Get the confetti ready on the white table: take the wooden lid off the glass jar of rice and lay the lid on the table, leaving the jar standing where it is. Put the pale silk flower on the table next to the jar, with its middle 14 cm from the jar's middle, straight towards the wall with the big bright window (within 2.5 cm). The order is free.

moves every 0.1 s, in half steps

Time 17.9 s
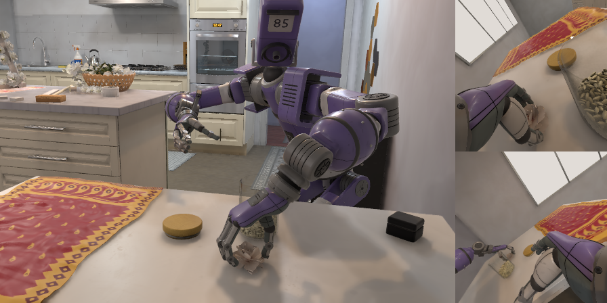C515 R484563535568536436431500427096t515490624i521603625m504604625r487604621e454553657 L513594425500600500598500519056t515488624i521416626m504419625r487422621e589533478

Lt500503500i500497500m500496500r500497500
Lt500506500i500494500m500493500r500493500
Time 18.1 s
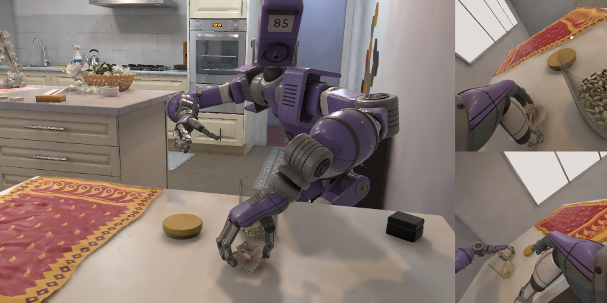C515 R484563535568536436431500427096t515490624i521603625m504604625r487604621e454553657 L513594425500600500598500519059t514489624i521414626m504417625r487420621e589534478

Lt500511500i500490500m500489500r500485500
Li500492500
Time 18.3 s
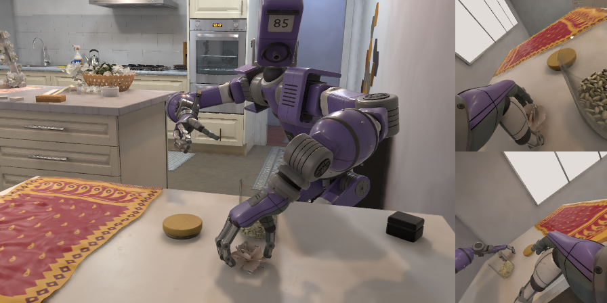C515 R484563535568536436431500427096t515490624i521603625m504604625r487604621e454553657 L513594425500600500598500519069t514494625i521409626m504412625r487414622e589534478

Li500496500
hold
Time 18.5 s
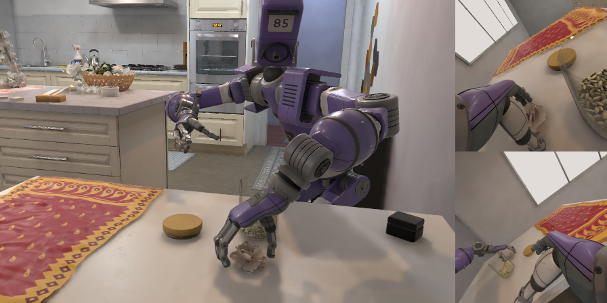C515 R484563535568536436431500427096t515490624i521603625m504604625r487604621e454553657 L513594425500600500598500519080t514500624i521405626m504406625r487406621e589534478

Lt501501500
L500498500
L500484500
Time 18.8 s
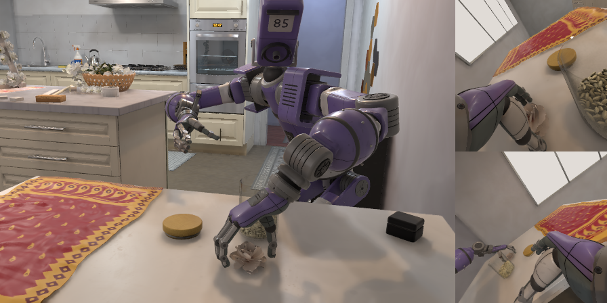C515 R484563535568536436431500427096t515490624i521603625m504604625r487604621e454553657 L513594425500600500598500519080t515501624i521405626m504406625r487405621e589533478

L500466500
L500442500
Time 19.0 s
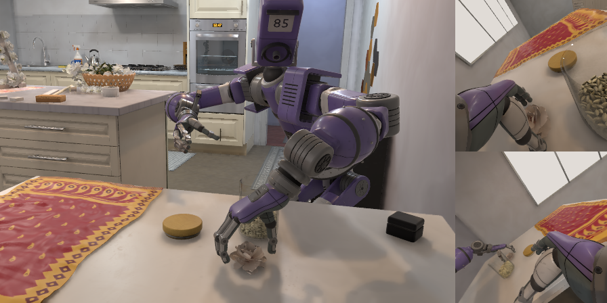C515 R484563535568536436431500427096t515490624i521603625m504604625r487604621e454553657 L513590425500600500598500519080t515501625i521405626m504406625r487405621e590533478

L500424500
L500418500
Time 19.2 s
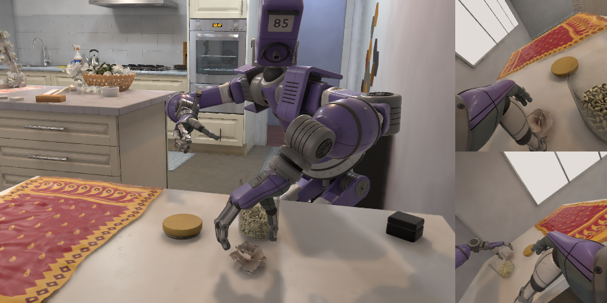C515 R484563535568536436431500427096t515490624i521603625m504604625r487604621e454553657 L513582425500600500598500519080t515501625i521405626m504406625r487405621e590532478

L500426500
L500444500
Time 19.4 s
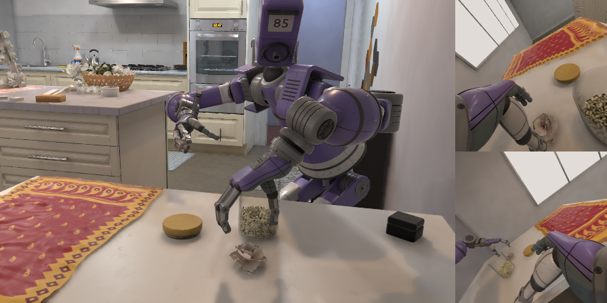C515 R484563535568536436431500427096t515490624i521603625m504604625r487604621e454553657 L514575425500600500598500519080t515501625i521405626m504406625r487405621e590531478

L497462499
L499480498
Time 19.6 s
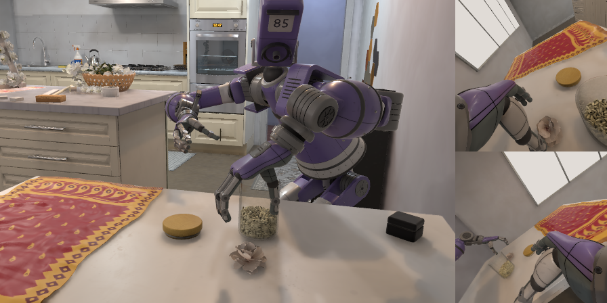C515 R484563535568536436431500427096t515490624i521603625m504604625r487604621e454553657 L513570425500600500598500519080t515501625i521405626m504406625r487405621e590530478

L500488500
L500496500500498500500
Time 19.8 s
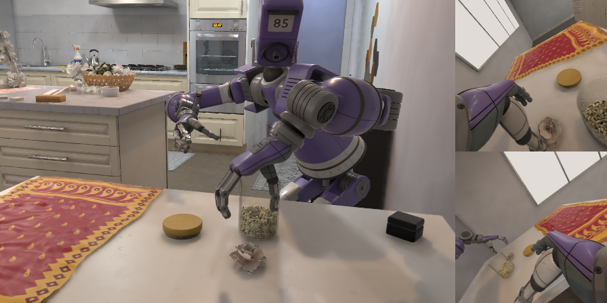C515 R484563535568536436431500427096t515490624i521603625m504604625r487604621e454553657 L513569425500600500598500518080t515501625i521405626m504406625r487405621e589530478

hold
L500500500
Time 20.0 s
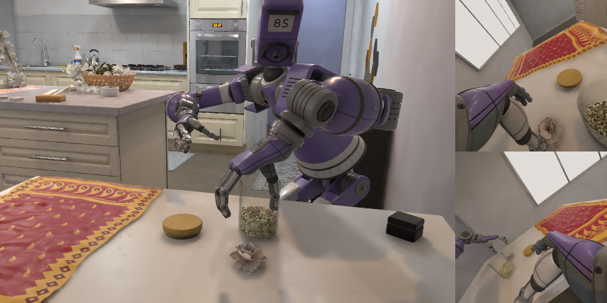C515 R484563535568536436431500427096t515490624i521603625m504604625r487604621e454553657 L513569425500600500598500519080t515501625i521405626m504406625r487405621e590530478

hold
hold
